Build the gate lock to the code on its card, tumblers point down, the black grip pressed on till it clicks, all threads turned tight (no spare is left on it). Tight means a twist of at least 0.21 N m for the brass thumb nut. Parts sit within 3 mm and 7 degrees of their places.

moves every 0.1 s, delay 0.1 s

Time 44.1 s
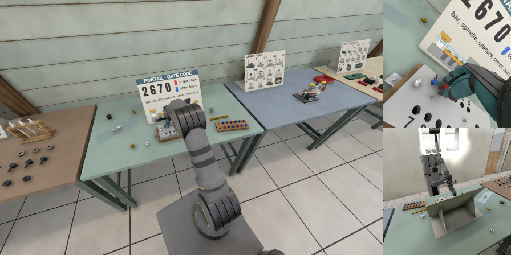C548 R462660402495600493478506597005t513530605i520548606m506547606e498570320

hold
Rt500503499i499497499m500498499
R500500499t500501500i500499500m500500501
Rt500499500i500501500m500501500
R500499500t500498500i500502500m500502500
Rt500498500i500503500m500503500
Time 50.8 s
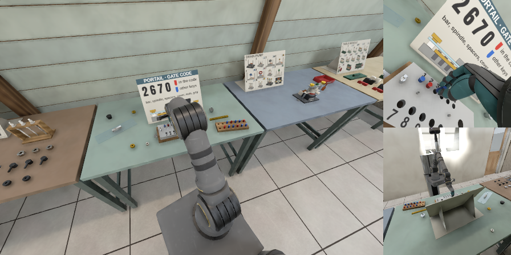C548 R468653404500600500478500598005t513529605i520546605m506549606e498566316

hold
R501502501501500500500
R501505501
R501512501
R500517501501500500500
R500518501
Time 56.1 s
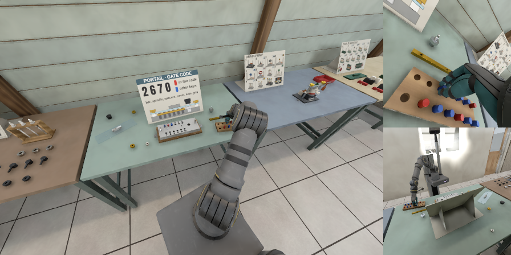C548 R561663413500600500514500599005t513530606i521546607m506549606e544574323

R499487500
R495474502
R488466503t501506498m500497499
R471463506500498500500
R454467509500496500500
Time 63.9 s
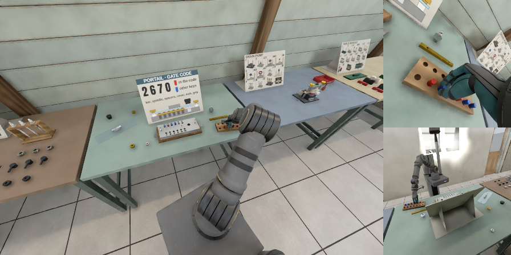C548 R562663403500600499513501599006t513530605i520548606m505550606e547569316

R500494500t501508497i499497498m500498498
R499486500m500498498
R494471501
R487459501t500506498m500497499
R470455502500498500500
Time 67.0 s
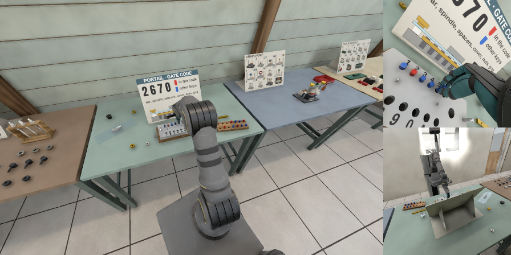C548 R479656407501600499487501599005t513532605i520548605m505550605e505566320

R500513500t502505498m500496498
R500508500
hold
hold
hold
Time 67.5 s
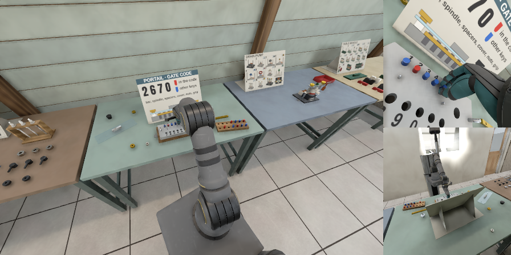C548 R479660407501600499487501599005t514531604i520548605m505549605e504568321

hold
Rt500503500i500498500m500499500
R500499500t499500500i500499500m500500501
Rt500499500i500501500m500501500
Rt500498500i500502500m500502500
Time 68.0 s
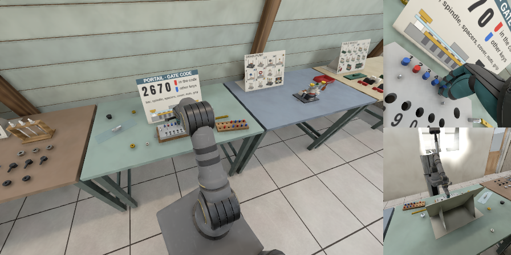C548 R479660407501600499487501599007t513530605i520548606m505550606e504568321

R500499500i500503499m500503499
R501497500t500497500i500503500m500503500
R501491500t500492500i500508500m500507500
R503484500m500505500
R514474500
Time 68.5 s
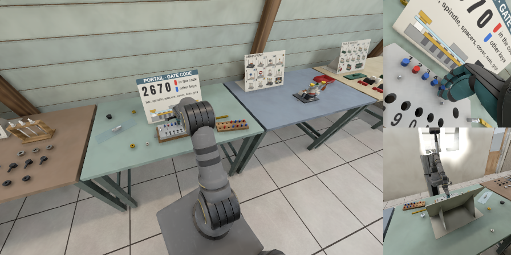C548 R479658407501600499487501599020t513524605i520556605m505557605e505567320

R528468499500501500500m500501500
R548471497500503500500t499499500
R563479496500505500500
R573489495500506500500
R577495495500506500500
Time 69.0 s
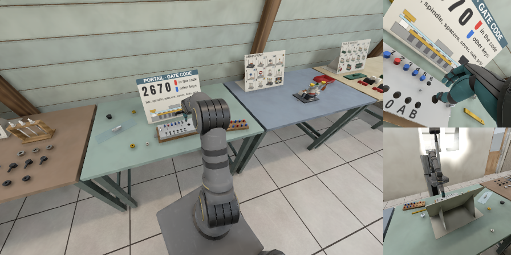C548 R497648406500600500491500600024t513521605i520558605m505557605e515561315

R579499494500505500500
R579500494500505500500
R579500494500505500500
R578500495500505500500
R578502495500506500500
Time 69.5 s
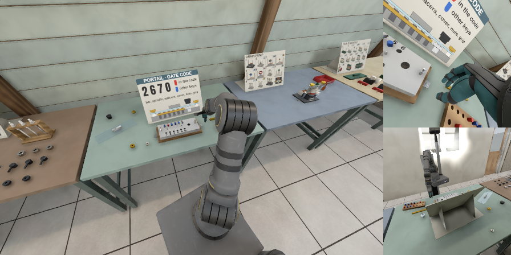C548 R527648404500600500498500600024t512521605i520558605m505557605e530559312

R577507495500506500500
R569517495500505500500
R558526496500504500500
R539529497
R522526499
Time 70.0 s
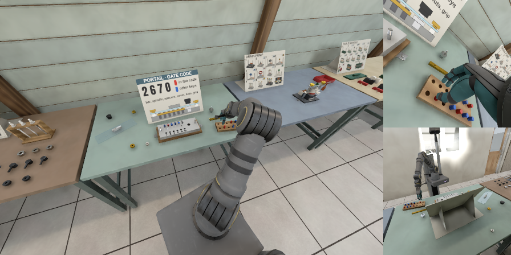C548 R552655402500600500504500600024t512521605i520558605m505557605e544564312

R510518499
hold
hold
hold
hold
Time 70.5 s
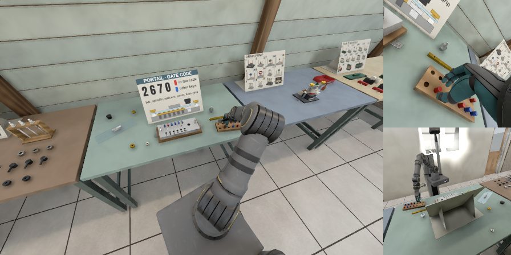C548 R555659402500600500505500600024t512521605i520558605m505557605e546566313

R499507501t500505500i500497500m500498501
R499514501t500507500i500494500m500496501
R499515501m500495500
R499510500t500507500i500494500m500494500
Rt500506500i500494500m500494500
Rt500506500i500494500m500494500
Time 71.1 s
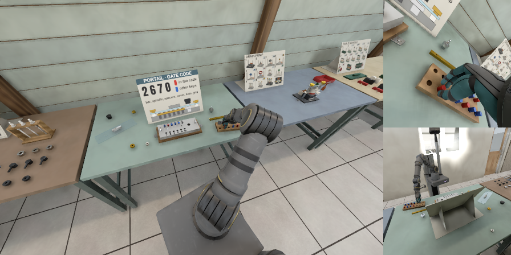C548 R555663402500600500505500600010t513529605i520551606m505552606e547568315

Rt500507499i500494499m500494499
R499499500t500504499i499498499m500498499
R499493500t501508497i499497498m500497498
R499485501i499498499
R495470501i499497499
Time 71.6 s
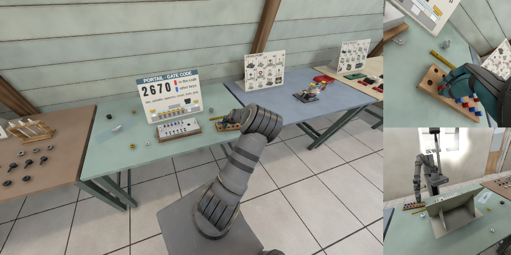C548 R555662402500600500505500600005t512531605i520548605m506549606e546567314

R488459502
R471455503500499500500
R454459505500498500500
R438471506500497500500
R429483507500497500500
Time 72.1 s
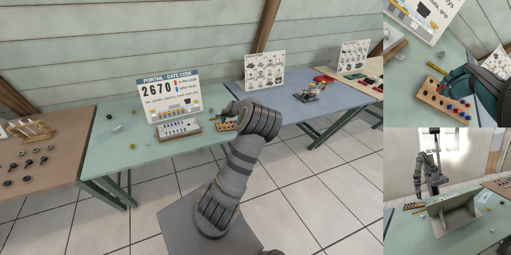C547 R546648403500600500503500600005t513532605i520549606m506549606e537560310

R425493508
R423498508500497500500
R422499508
R422500508500497500500
R422501508500497500500e465505509
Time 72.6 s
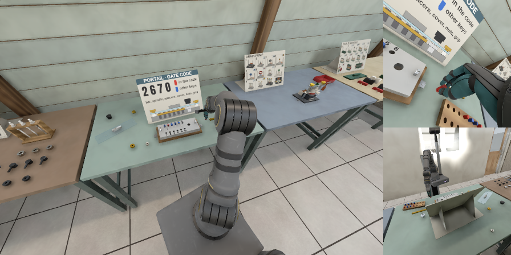C548 R517645406500600500500500600005t513532605i520549606m506549606e522559313

R424503508500497500500e466508511
R430510507500497500500e467512512
R438517506
R456522504
R473521502
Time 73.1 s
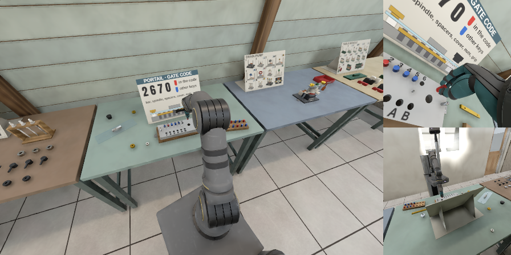C548 R489648409500600500496500600005t513532605i520549606m506549606e509564317

R489515501
hold
hold
R500501500
hold
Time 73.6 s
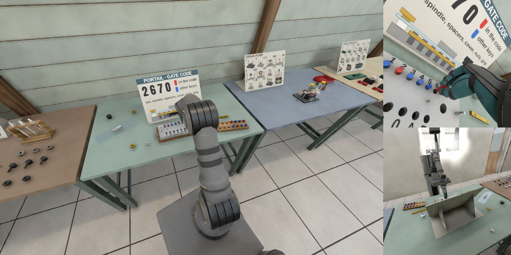C548 R485653409500600500496500600005t513532605i520549606m506549606e506565319

hold
R501503500501500501500
R501506499502500502500
R501512499
R501515499
R500516500
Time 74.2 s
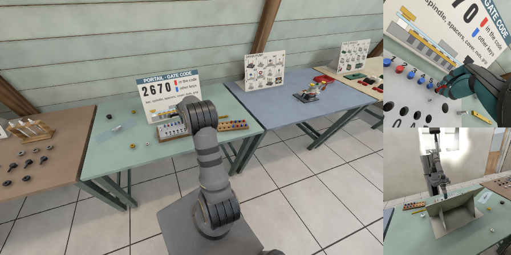C548 R485656409499600502496498600005t513532605i520549606m506549606e505566319

R501515500
hold
R500505500
hold
hold
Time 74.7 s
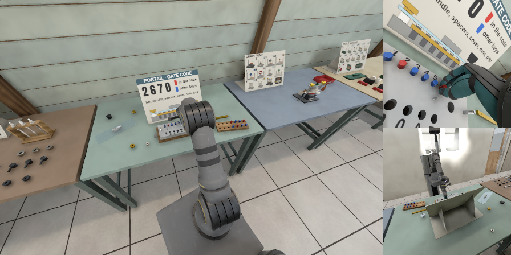C548 R485660409499600502496498600005t513532605i520549606m506549606e504568320

hold
Rt500504499m500498499
R500499500t500501500i500499500m500499500
Rt500499500i500501500m500501500
Rt500499500i500502500m500501500
R501499500t500498500i500502500m500502500
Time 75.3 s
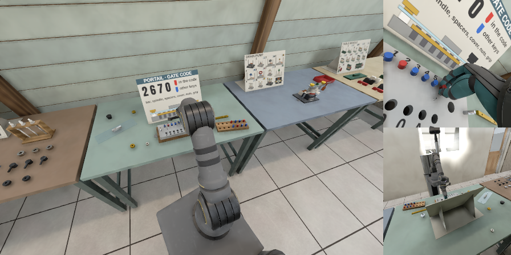C548 R485660409499600502496498600008t512530605i520550606m506550606e504568320

R501497500t500498500i500503500m500503500
R501492500t500494500i500505500m500506500
R502485501t500492500i500507500m500507500
R512475501
R526469502i500503500
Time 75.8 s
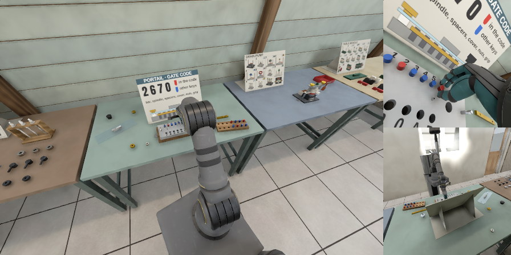C548 R486656409499600502496498600022t512523605i520557606m506557606e506566319

R545471503500502500500m500500499
R560478504500503500500
R569487505499505500500
R574494505499505500500
R575498504499505500500
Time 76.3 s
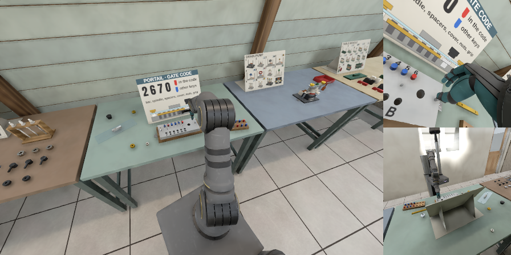C548 R507648411499600502500498600024t512521605i520558606m506557605e519562317

R576500504499505499500
R576500504499504499500
R576500505499504499500
R576499505500504500500
R575501505500505500500
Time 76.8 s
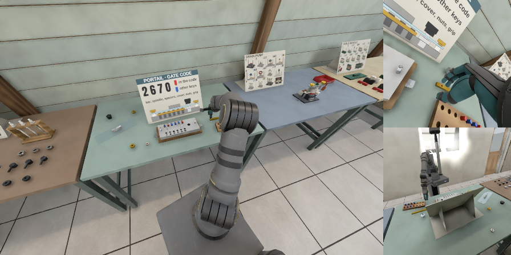C548 R536648412500600500506500600024t512521605i520558606m506557605e534564317

R575503504500506500500
R573508504499506499500
R565518504
R554526503500503499500
R536529502
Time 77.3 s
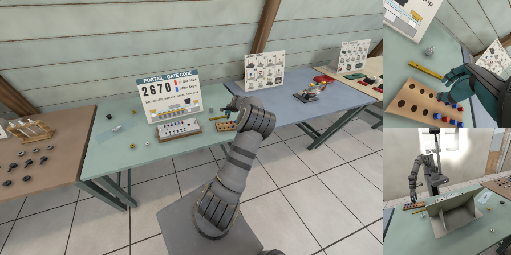C548 R563652414500600499512501599024t512521605i520558606m506557605e547572319

R521525501
R508516501
R503508501500500500500
hold
hold
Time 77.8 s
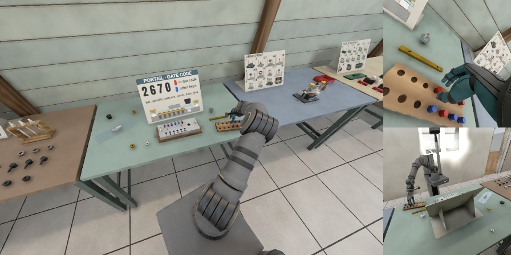C548 R569659414500600500513500599024t512521605i520558606m506557605e550576320

R499500500
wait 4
R499499500
hold
hold
hold
R500508500t500505499i500496499m500498500
R500515500t500507499i500493499m500496500
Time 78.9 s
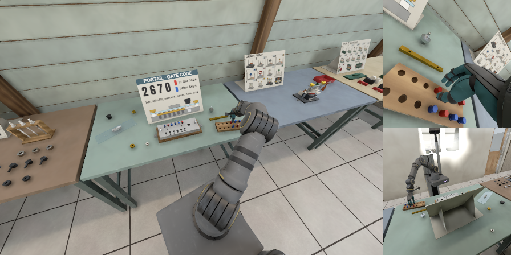C548 R568659414500600500513500599023t512522605i520557606m506557605e550576320

R500516500i500494500
Ri500496500m500496500
Rt500503500i500496500m500496500
Rt500503500i500495500m500496500
Rt500503500i500495500m500496500
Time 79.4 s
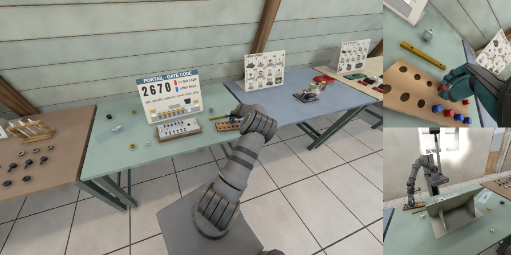C548 R568663414500600500513500599009t512529604i521549605m506551605e551578321

R499499500t500504500i499495500m500495500
R499494500t500499500i499499500m500499500
R498486500t501504499i499498499m499499499
R492472499t501506498
R483462496t501507498i500497499m500498499
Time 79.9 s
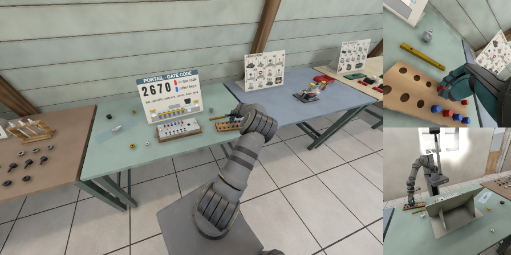C548 R568660414500600500513500599006t512529604i520547605m505549605e550576320

R465461491500497500500
R448468487500494500500i499496499e479469482
R434479484500492500500
R428489482500491500500
R425495481499490500500
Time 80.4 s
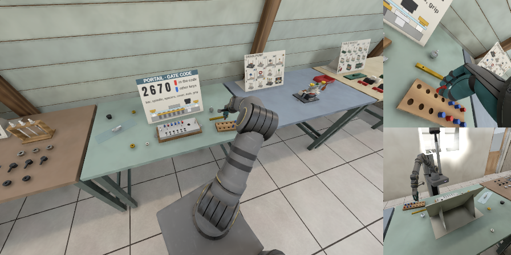C548 R549649409500600501506499600005t512530604i520547606m506549605e541565314

R425498481499490500500
R425499481499491500500
R425500481500491500500
R424500481500491501500
R424500481500491501500
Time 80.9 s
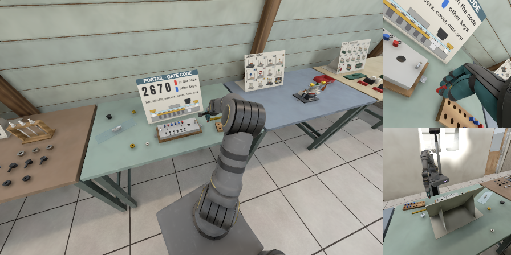C548 R520648402500600500494500600005t512530604i520547606m506549605e529558311

R424500481499491500500
R424500481499491500500
R424500481499491500500
R425499481500491500500
R425500481500491500500
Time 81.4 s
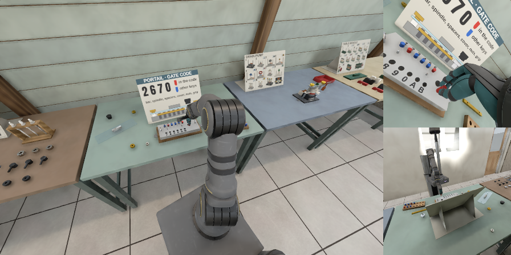C547 R491648395500600500482500598005t512530604i520547606m506549605e515556308

R426502481500490500500
R430505482500491501500
R437509484500492501500
R452513488
R469514492
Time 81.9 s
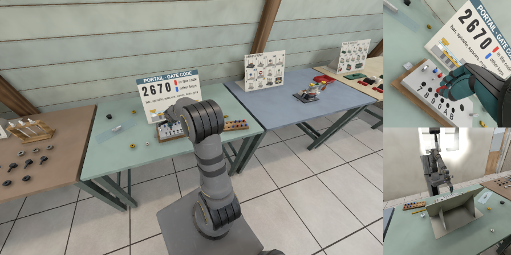C547 R464650388500600500471500596005t512530604i520547606m506549605e504558307

R484511496
hold
hold
hold
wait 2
Rt500505499
